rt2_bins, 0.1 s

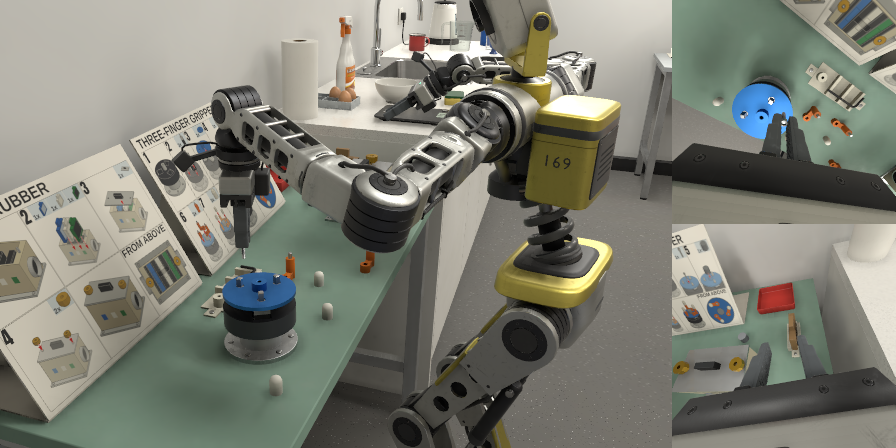R 471 -286 205, 75 32 -58, 39 -92 0, 37. L 302 474 175, 1 0 -100, 57 -82 1, 9. Base. Camera -350 1177 603, 51 -76 -39, -83 -56 1

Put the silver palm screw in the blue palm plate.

0 128 128 128 128 128 128 168 120 131 128 128 128 128 254 128 128 128
